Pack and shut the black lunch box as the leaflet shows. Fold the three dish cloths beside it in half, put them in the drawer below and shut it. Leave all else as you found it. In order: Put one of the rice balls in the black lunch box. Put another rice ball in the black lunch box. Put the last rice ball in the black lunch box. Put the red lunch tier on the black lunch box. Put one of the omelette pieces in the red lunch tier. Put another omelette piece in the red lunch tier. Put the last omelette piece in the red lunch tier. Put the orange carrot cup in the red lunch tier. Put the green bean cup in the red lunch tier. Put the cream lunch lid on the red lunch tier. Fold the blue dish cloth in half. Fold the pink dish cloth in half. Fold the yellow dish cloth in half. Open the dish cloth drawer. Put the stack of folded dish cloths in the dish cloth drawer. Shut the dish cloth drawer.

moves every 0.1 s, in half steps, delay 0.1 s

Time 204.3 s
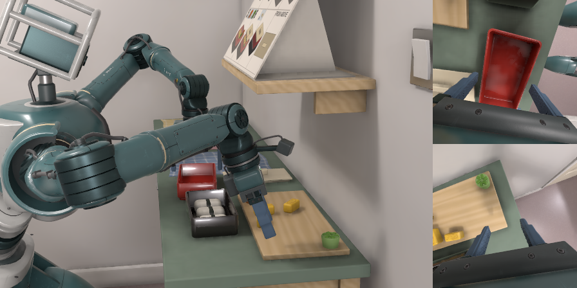C515 R523609497534594500500500400064e455563441 L485611606500600500400500497110e445538667

L498508500
L498514500
L500518500
L500522500
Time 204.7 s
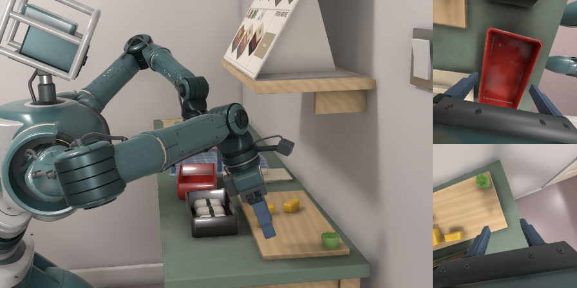C515 R523609497534594500500500400064e455563441 L485613606500600500400500497110e445539667

L500522500
L500522500
L500520498
L500514498
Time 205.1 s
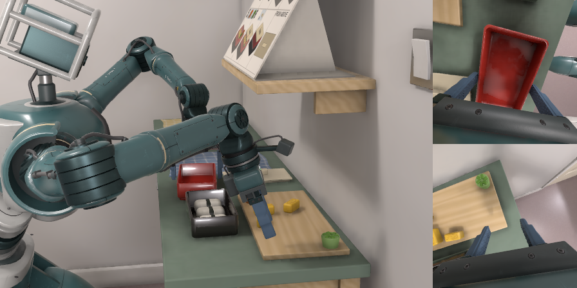C515 R523609497534594500500500400064e455563441 L485617607500600500400500497110e447541667

L500510500
hold
hold
L500500500
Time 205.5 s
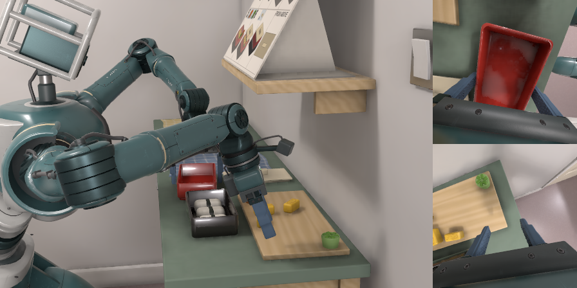C515 R523609497534594500500500400064e455563441 L485620606500600500400500497110e448541667

hold
L500500500500500500496
hold
L500500500500500500496
hold
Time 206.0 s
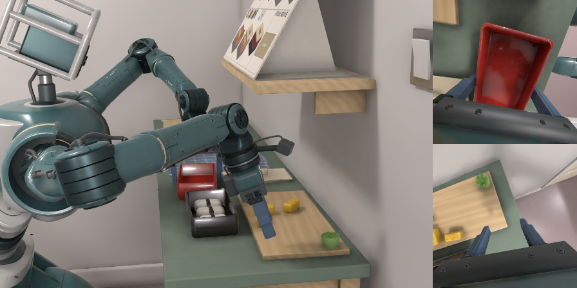C515 R523609497534594500500500400064e455563441 L485620606500600500400500497103e448541667

L500500500500500500496
hold
L500500500500500500496
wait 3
L500494500
L500488500
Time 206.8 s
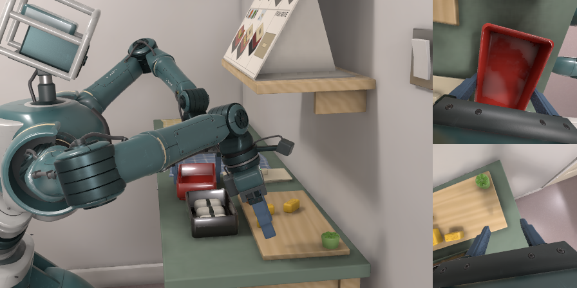C515 R523609497534594500500500400064e455563441 L485620606500600500400500497100e448541667

L500478498
L500472498e489484496
L499468496
L498466490
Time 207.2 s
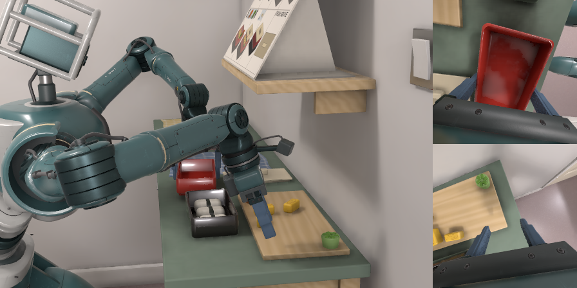C515 R523609497534594500500500400064e455563441 L485616606500600500400500497100e446540667

L497464476
L498466460500498500500
L497472446
L498482439500496500500
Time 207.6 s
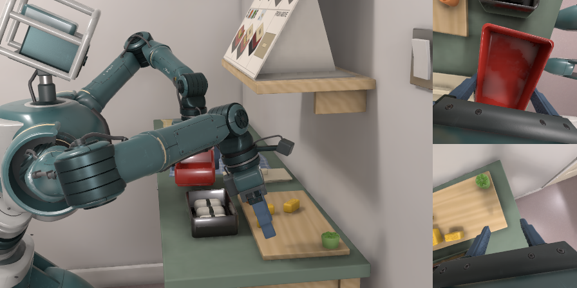C515 R523609497534594500500500400064e455563441 L484608601500600500400500496100e446536663

L500490439
L502496440498496500500e522486450
L502500440
L504500440500498500500
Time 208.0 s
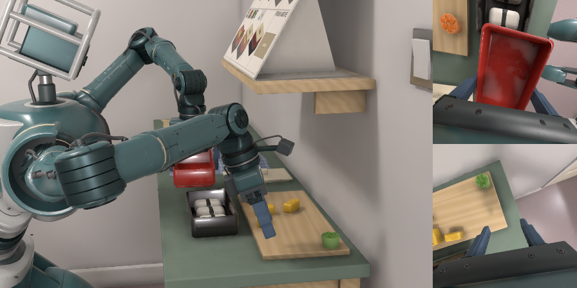C515 R523609497534594500500500400064e455563441 L484606588500600500400500494100e451533653

L503500438500496500500
L503500438
L504500440500498500500
L508500439500496498500
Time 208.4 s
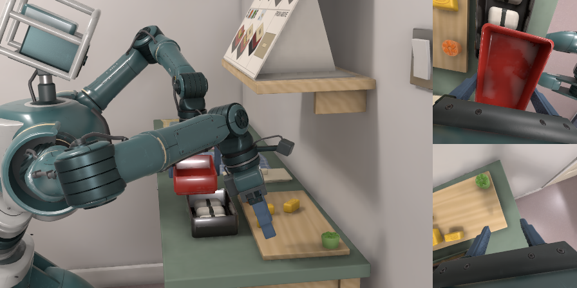C515 R523609497534594500500500400064e455563441 L485606575499600500400500492100e456532642

L510500439e513498444
L508500441498498500500e511500443
L508500441500498500500
L510502441500496500500
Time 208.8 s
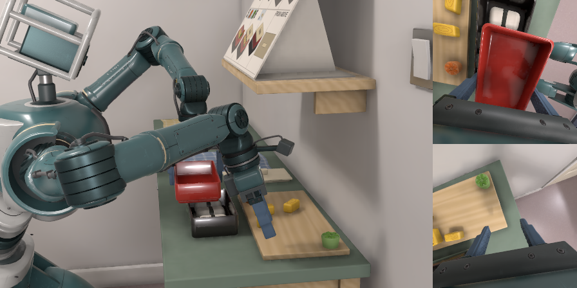C515 R523609497534594500500500400064e455563441 L486606562500600500401500490100e459532629

L509502445
L508502451
L505502464
L505502474500498498500
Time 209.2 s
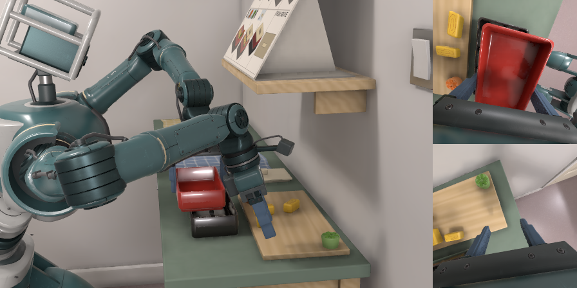C515 R523609497534594500500500400064e455563441 L488606551499600500401499488100e462534618

L503500485
hold
hold
hold
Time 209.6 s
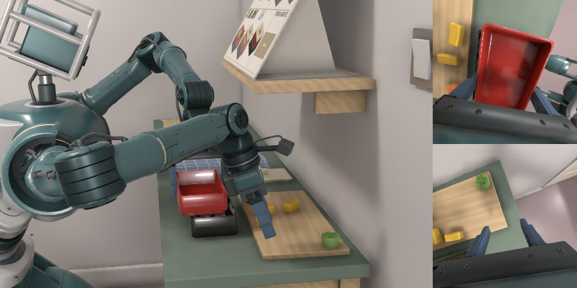C515 R523609497534594500500500400064e455563441 L489607547500600500401500487100e462535615

L503500504
L509500502
L513502503
L517504505
L518504507
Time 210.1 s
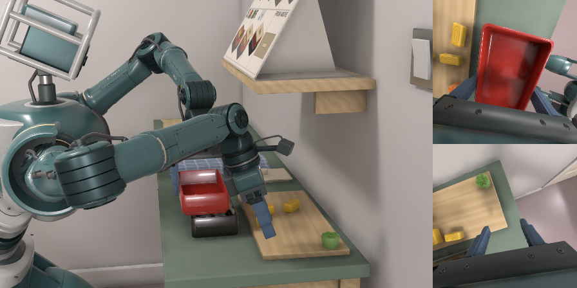C515 R523609497534594500500500400064e455563441 L490607547500600500401500487100e462536615

L517502505
L513500503
L511500502
hold
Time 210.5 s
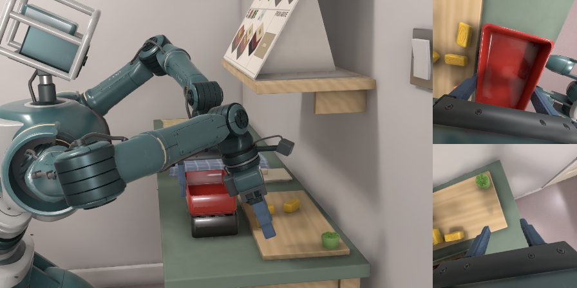C515 R523609497534594500500500400064e455563441 L494607548500600500401500487100e464537615

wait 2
L500500500
hold
L500502500
hold
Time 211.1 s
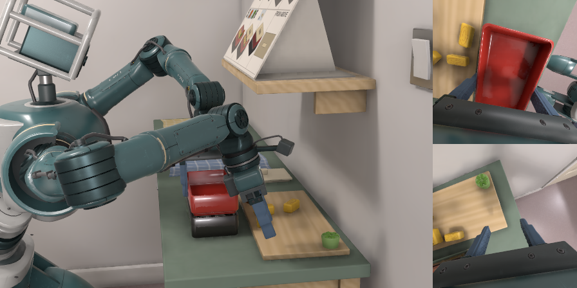C515 R523609497534594500500500400064e455563441 L495608549500600500401500487100e464537615

L500506500
L500508500
L500508500
L500506500
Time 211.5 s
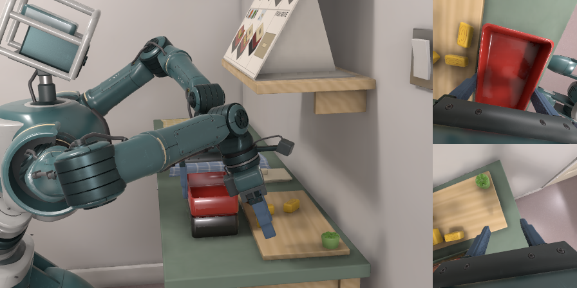C515 R523609497534594500500500400064e455563441 L495609549500600500401500487100e464538615

L500506500
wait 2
L500504500500500500500
L500506500
L500508500
L500510500
hold
